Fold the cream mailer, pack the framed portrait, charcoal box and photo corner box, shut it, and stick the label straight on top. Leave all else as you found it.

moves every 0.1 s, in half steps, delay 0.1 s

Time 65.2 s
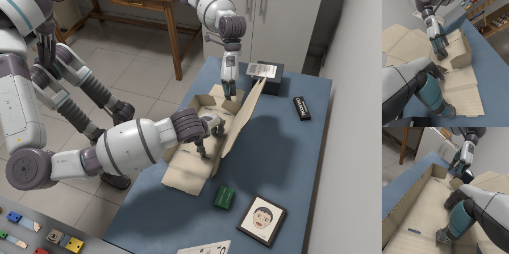C550 R495715407508600497554498584075t521510653i530605655m506605654e372671359 L519712464507600498509501600060t521497653i521387655m508446593e482669594

hold
hold
L506498506t500496500i500501499
L506490517t500493500i500504499
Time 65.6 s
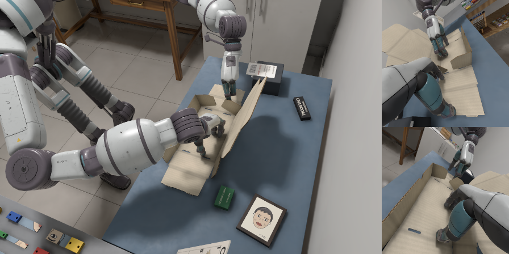C550 R495715407508600497554498584075t521510653i530606655m506605654e372671359 L519712464507600499509501600060t521497653i521387655m508446593e482669594

L506486522t500491499i500507500
L505490524t500490494i500509496
L504496521t502489486i501510490
L506500517499504502500t502490482i502510485
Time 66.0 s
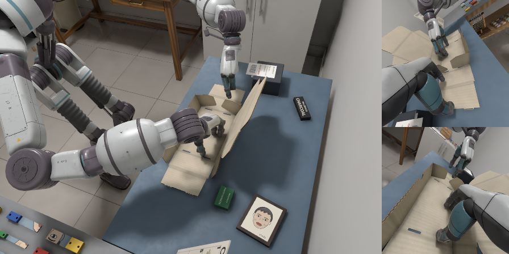C550 R495715407508600497554498584075t521510653i530606655m506605654e372671359 L519708470507600498509501600042t522485649i521398652m508446593e481667598

L505506515498510503500t502496489i503509485
L507510511495514504500t501496494i502503492
L506514510494516506500i500501499
Rt508507501 L507514509494516506500t500494498i500501502m500500499
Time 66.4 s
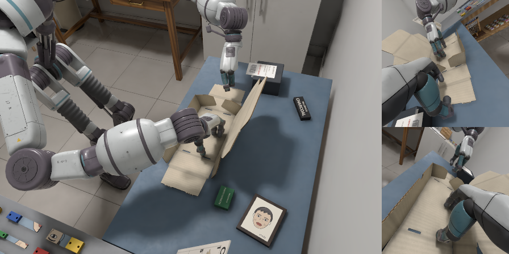C550 R495715407508600497554498584075t521510653i530606655m506605654e372671359 L519708473506600495516504599029t524476635i525408636m508446593e480666602

L507514509495514504500t500501500i500501499m501500500
Ri499496500 L507514509494514503500t500502502i500499500
L504516509494516506500t500496498i501506496m500500498
L505516508494516506500t501488496i502512495m500501496
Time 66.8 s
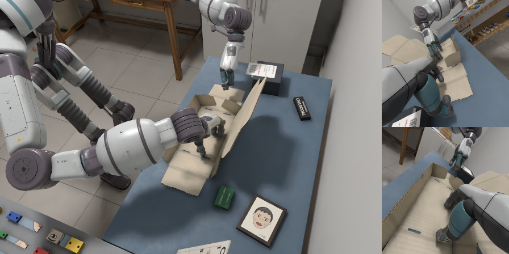C550 R496715407508600496554499584075t521510653i530605654m506605654e372671359 L519710475503599490526509596028t524475635i524408637m509446592e479668603

L506518506495516504500t501484495i503515494
Ri499496501 L505518503495514504500t499504501i499495502m500500503
L505524503497512505500e499504497
Rt508508501 L505530503499508506500t499510502
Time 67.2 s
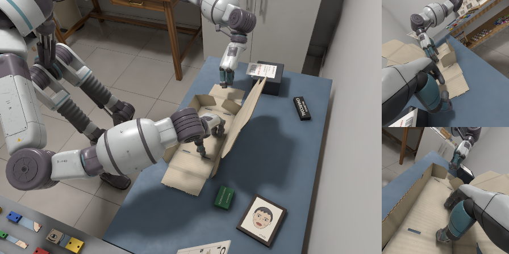C550 R496715407508600496554499584075t521510653i530605655m506605654e372671359 L519713477499599486536513592016t524467632i526415634m509446591e478669603

L503540499
L501542494502502504500
L502532492502500504500
Rt507508500
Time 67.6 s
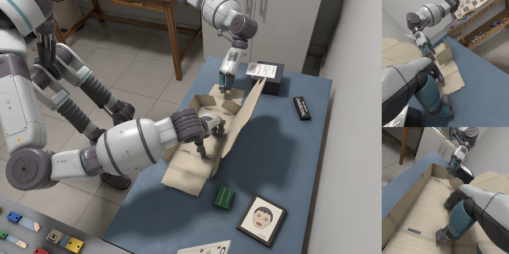C550 R496715407508600496554499584074t521511654i530605655m506605654e372671359 L519719477496599486538514591025t524473633i525410635m509446593e477671602

hold
hold
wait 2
Rt507507500 L505510496
Ri498496500 L506514494
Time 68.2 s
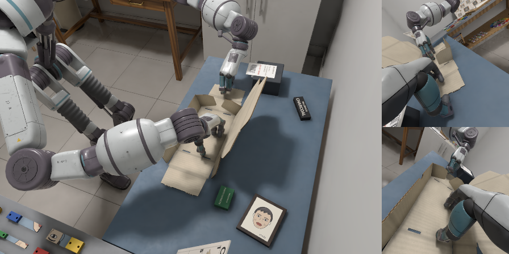C550 R495715407508600497554498584074t521511653i530605655m506605654e372671359 L519720477495599486538514591025t524473633i525410635m509446593e477672601

L506518494
L506518494
L505506496
Ri499496500 Lt500501501
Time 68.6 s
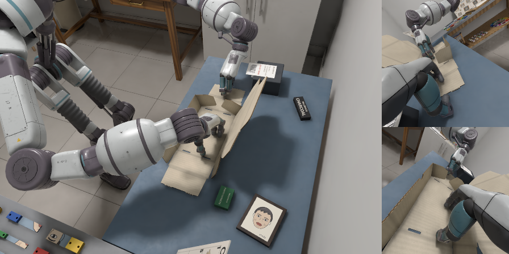C550 R495715407508600497554498584075t521510653i529605655m506605654e372672359 L519721477495599487538514592025t524473632i525410635m509446593e477673601

hold
hold
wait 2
L502506489
Rt508508501 L499508483
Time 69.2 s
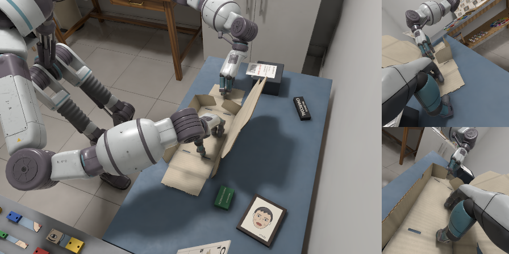C550 R495715407508600497554499584075t521510653i530606654m506605654e372672359 L519721477495599487538514592026t524474633i525410635m509446593e477673600

L496510479t500500501
L496510479502502501500
hold
Ri499496501 L499510486499502502500
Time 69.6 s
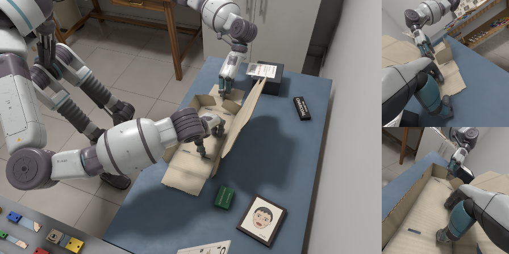C550 R496715407508600496554499584075t521510653i530605654m506605654e373671359 L518721475495599487538513591028t524476634i525410635m509446593e478673599

L501506491490500506500
Rt508509500 L502498492481500509500t500497499
Rt508509500 L501492494472500511500t500496498
Rt508509500i499497500 L501486494470500512500
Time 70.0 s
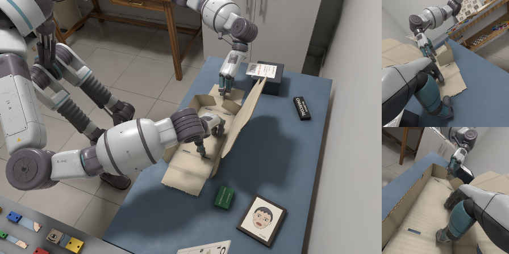C550 R496715407508600497554498584075t521510653i530605655m506605654e372672359 L518719474492598480538522590029t524477635i525410635m509446593e477674600

L501480491467502513500t500494497
L500476488467502513500t500494497
Rt508510501 L496476484471500510500t500493497
L493478477476500509500t500493497
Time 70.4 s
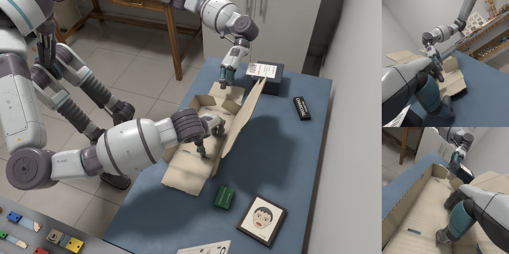C550 R496715407508600497554498584075t521509653i530605654m506605654e372672359 L518714474485590459536544583028t524476634i525410635m509446593e471679603

Ri499498501 L491482469483502506500e492514493
L488490465489502503500t501497500i500498500
Rt508511500 L491508469495500501500t500503508i499494505
L495526474497498505500t499511517i498493510
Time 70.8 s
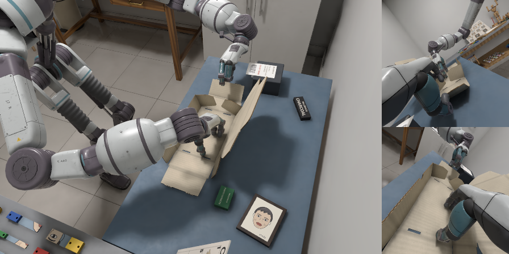C550 R495715407508600497554499584074t521511654i530605655m506605654e372671359 L516707471484585450535552578023t524471629i525408636m509446593e470681603

R499552497 L497538477499498506500t496515521i497490515
Ri500497500 L495550474499498506500t496515521i498491513
L490550462496498507500t498509512
R499554497i501503500 L494522466494498506500t500494505i500495503
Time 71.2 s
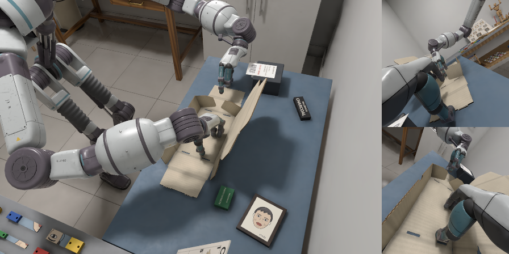C550 R495715406508600496555499584072t524511653i529601655m506605654e372672359 L515710470483585451532552579057t522498650i521395653m509446593e469683602

Rt505509500i501504500 L488524465491500507500t500490503
Rt504508500i501504501 L487522460t502486501
L487516455t501481500
Rt504508500i501505501 L484506453485502505500t501477501
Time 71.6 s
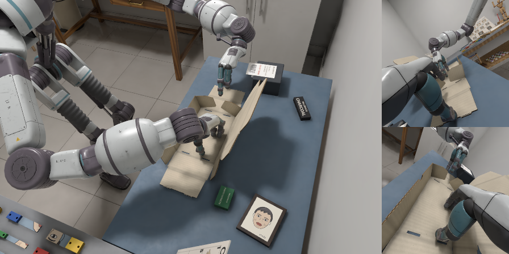C550 R495715406508600496555499584072t524511653i529601654m506605654e372671358 L514709467484587452530550581068t521507652i521391655m509446593e470682601

Rt503508501i501507501 L478492450484504504500t500475501
Ri502510501 L477476449483504501500t500472501
Rt502510500i502514501 L480464451484502500500t500470501
Ri502516500 L483468458486502501500t500468501e499510486
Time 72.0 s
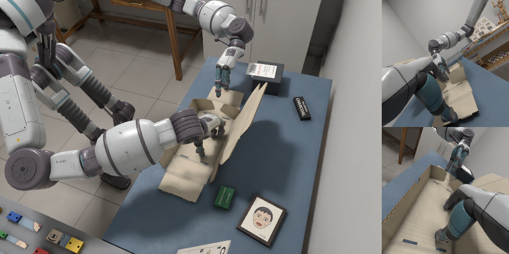C550 R495715406508600496555499583072t524508654i529597654m506605654e372671358 L512705462486586450531551580070t521509652i521391655m509446593e471683599

R500552504t502511500i502517500 L487484467487502502500t500468500
Rt502510500i502517500 Lt500469500
Ri502517500 Lt500470500
Ri502518500 Lt500472499
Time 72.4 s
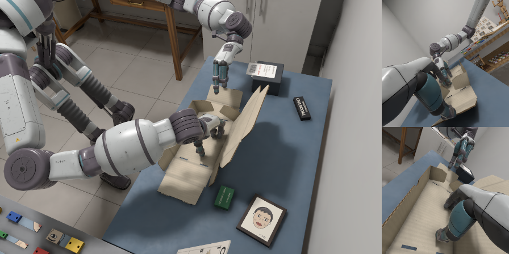C550 R495715406508600496555499583072t523510653i529600654m506605654e372671358 L510698460488586450532551579061t521500653i521391655m509446593e473680599

Rt502510500i503519500 Lt501472499
R501552505t501510500i503520499 Lt501472499
Ri503519499 Lt501473499
Ri502513499 Lt501474499
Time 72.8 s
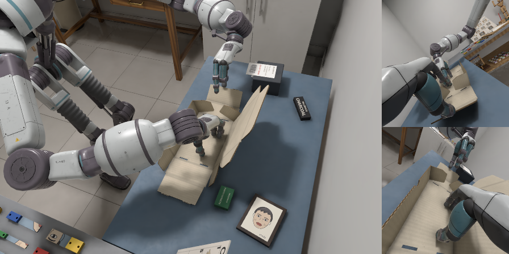C550 R495715406508600496555499583077t521510653i531610654m506605654e371672358 L510698460488586450532551580055t520494652i521391655m509446593e473680600

hold
Ri500504500
Rt503511501i500499500 Lt501488500
Ri499496501 L502524485t501504503
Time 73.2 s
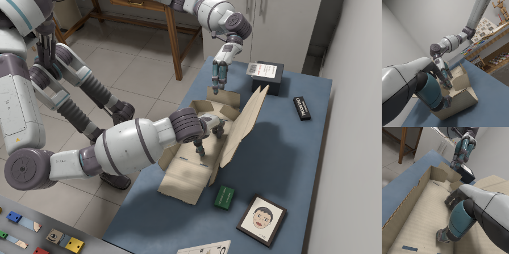C550 R495715406508600496555500583081t521511653i532618654m506605654e372671358 L509699458487584448533553578027t521466650i521391655m509446593e473681599

Ri499493501 Lt501512503
Ri498490501 Lt501513502
R501552498i498489501 Lt501513501
Ri498487501 Lt501512500
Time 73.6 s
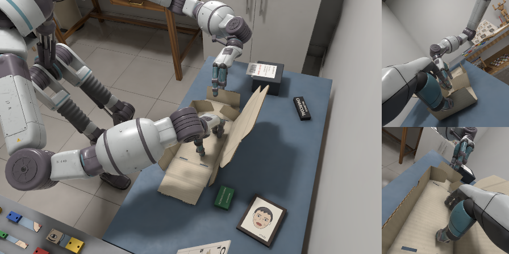C550 R495715406507600496555500583082t521509653i531616654m506605654e372671358 L509700457485583446532556577043t522482654i521391655m509446593e471683598

Ri498485501 Lt500510499
Rt503513500i498483500 Lt500507499
Ri498482500 Lt500504499
Rt504515500i498481500 Lt500502499
